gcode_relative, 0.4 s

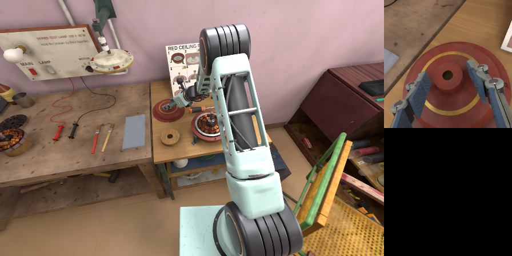R 669 239 59, 43 61 -66, 81 -58 -1, 62. Base. Camera -4 132 670, 62 -2 -78, -4 -100 0

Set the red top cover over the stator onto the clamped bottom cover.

G91 G1 X1.0 Y1.0 Z-3.6 A0.0 B0.0 C0.0 S31.6
